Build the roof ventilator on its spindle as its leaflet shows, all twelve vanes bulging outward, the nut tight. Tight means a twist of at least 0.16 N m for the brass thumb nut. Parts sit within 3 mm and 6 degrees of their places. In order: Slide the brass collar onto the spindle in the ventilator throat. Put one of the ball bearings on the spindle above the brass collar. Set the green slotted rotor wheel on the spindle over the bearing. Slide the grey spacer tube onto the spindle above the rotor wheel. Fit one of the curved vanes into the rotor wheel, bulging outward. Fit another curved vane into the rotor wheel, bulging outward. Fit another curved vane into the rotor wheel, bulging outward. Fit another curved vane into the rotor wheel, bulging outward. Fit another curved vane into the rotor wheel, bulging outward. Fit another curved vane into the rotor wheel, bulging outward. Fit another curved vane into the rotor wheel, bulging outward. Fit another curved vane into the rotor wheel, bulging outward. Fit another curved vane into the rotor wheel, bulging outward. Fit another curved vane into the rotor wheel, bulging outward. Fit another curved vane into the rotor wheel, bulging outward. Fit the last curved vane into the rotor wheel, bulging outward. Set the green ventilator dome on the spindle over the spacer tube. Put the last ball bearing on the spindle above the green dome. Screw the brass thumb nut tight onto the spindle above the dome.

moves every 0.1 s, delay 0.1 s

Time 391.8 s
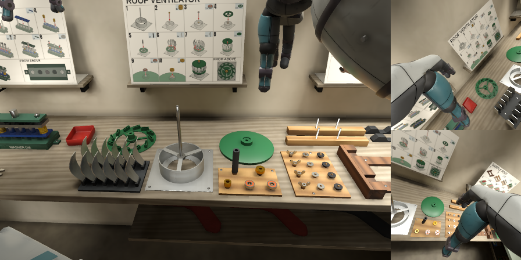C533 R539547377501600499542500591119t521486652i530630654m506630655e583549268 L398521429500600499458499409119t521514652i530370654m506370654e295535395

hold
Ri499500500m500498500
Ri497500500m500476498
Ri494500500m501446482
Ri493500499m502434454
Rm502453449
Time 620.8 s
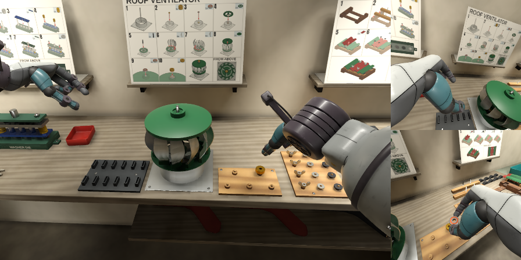C533 R549602386465585540576500566012t521534653i524579655m509554580e597563241 L416576414571570503503501400040t521483654i521401655m509446593e277568336

R475452510e495477523
R466459513e493479531
R460467516e491479536
R454478519e489481541
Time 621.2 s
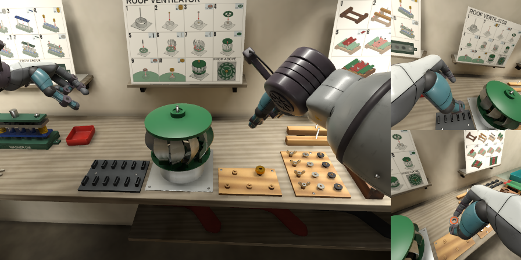C533 R538583391465585540575500566012t521534653i524579655m509555578e595555250 L416576414571570503503501400040t521483654i521401655m509446593e277568336

R451487520e487485544
R449497521499500501500e484487547
R449501521e482489547
R448503521e481491546
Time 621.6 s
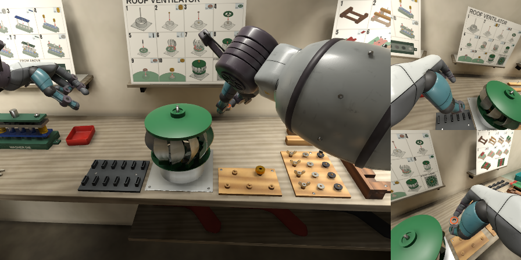C533 R518579399465585540576501566012t521534653i524579655m509555578e590548268 L416576415571570503503501400040t521483654i521401655m509446593e277568336

R448503521e478490546
R448503520
R451504519
R460503516
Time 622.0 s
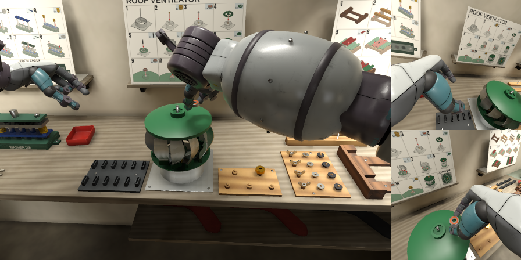C533 R496580408465585539575501566012t521534653i524579655m509555578e581544287 L416576415571570503503501400040t521483654i521401655m509446593e277568336

R472502512
R486500506
R496499501501500500500
hold
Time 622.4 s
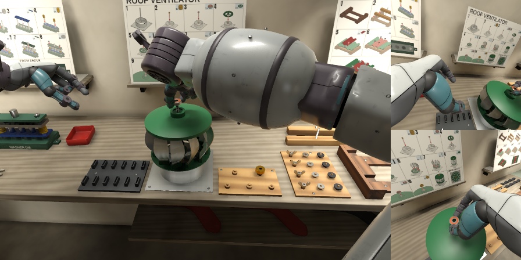C533 R486581412465585540576501565012t521534653i524579655m509555578e574543298 L416576415571570503503501400040t521483654i521401655m509446593e277568336

hold
hold
R501502500
R502504499t503512497i501489497
